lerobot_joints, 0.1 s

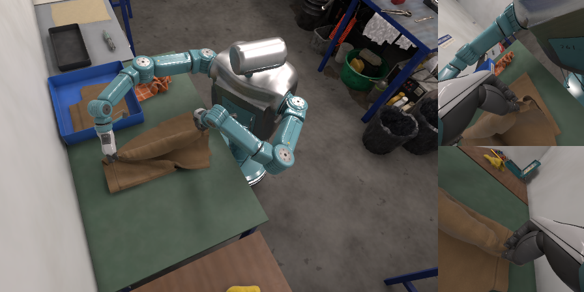R joints 115 36 -96 51 117 -62 -35, 718 -274 908, 0 0 -100, 71 71 0, 0, tips 15 35 124, 21 50 125, 5 51 125. L joints 111 18 -70 101 114 -77 -23, 412 -45 988, 0 0 -100, 34 94 0, 0, tips 14 -39 125, 20 -52 126, 3 -53 126. Torso joints 150. Base. Camera 1008 356 1977, -48 -25 -84, -57 82 8
{"right_j1.pos": 115.3, "right_j2.pos": 36.4, "right_j3.pos": -96.3, "right_j4.pos": 50.6, "right_j5.pos": 116.8, "right_j6.pos": -62.2, "right_j7.pos": -35.5, "right_grip.pos": 0, "right_thumb_x.pos": 14.8, "right_thumb_y.pos": 34.9, "right_thumb_z.pos": 124.5, "right_index_x.pos": 21.4, "right_index_y.pos": 49.7, "right_index_z.pos": 125.3, "right_middle_x.pos": 4.7, "right_middle_y.pos": 50.5, "right_middle_z.pos": 125.3, "left_j1.pos": 111.5, "left_j2.pos": 17.5, "left_j3.pos": -69.6, "left_j4.pos": 100.8, "left_j5.pos": 113.8, "left_j6.pos": -76.5, "left_j7.pos": -23.1, "left_grip.pos": 0, "left_thumb_x.pos": 13.9, "left_thumb_y.pos": -38.5, "left_thumb_z.pos": 125.2, "left_index_x.pos": 20.5, "left_index_y.pos": -52.2, "left_index_z.pos": 125.8, "left_middle_x.pos": 3.1, "left_middle_y.pos": -53.0, "left_middle_z.pos": 125.7, "t1.pos": 149.6, "forward.pos": 0.0, "left.pos": 0.0, "turn_left.pos": 0.0}

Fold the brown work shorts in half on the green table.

{"right_j1.pos": 115.3, "right_j2.pos": 36.5, "right_j3.pos": -96.3, "right_j4.pos": 50.7, "right_j5.pos": 116.7, "right_j6.pos": -62.3, "right_j7.pos": -35.5, "right_grip.pos": 0, "right_thumb_x.pos": 18.6, "right_thumb_y.pos": 68.1, "right_thumb_z.pos": 108.7, "right_index_x.pos": 18.3, "right_index_y.pos": 27.8, "right_index_z.pos": 113.9, "right_middle_x.pos": 5.1, "right_middle_y.pos": 39.8, "right_middle_z.pos": 119.2, "left_j1.pos": 111.5, "left_j2.pos": 17.4, "left_j3.pos": -69.5, "left_j4.pos": 100.8, "left_j5.pos": 113.8, "left_j6.pos": -76.5, "left_j7.pos": -23.0, "left_grip.pos": 0, "left_thumb_x.pos": 19.4, "left_thumb_y.pos": -75.0, "left_thumb_z.pos": 107.4, "left_index_x.pos": 18.8, "left_index_y.pos": -30.5, "left_index_z.pos": 114.1, "left_middle_x.pos": 4.8, "left_middle_y.pos": -40.3, "left_middle_z.pos": 118.9, "t1.pos": 149.5, "forward.pos": 0.7, "left.pos": 1.3, "turn_left.pos": 0.0}
